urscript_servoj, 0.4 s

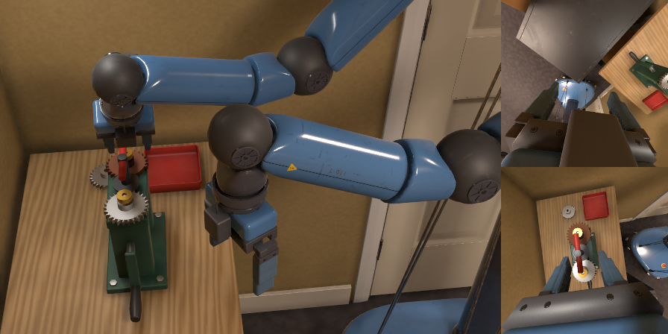R joints 12 43 66 -26 -112 -84, 616 -417 326, -17 -38 -91, -89 45 -2, 52. L joints -25 53 62 0 -115 25, 637 -46 390, 0 0 -100, 0 -100 0, 94. Torso joints 801. Base. Camera 987 454 1142, -43 -59 -69, -81 58 1
servoj([0.2026, 0.7451, 1.1497, -0.4493, -1.9592, -1.4582]) # right
rq_move(114) # right
servoj([-0.4398, 0.9191, 1.0835, -0.0007, -2.0021, 0.4395]) # left
rq_move(0) # left
set_torso([0.801])
set_base([0.000, 0.000, 0.0000])

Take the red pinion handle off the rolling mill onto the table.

servoj([0.1917, 0.8038, 1.0329, -0.4462, -1.9397, -1.3922]) # right
servoj([-0.4389, 0.9195, 1.0822, 0.0004, -2.0019, 0.4391]) # left
set_base([0.000, 0.000, -0.0001])
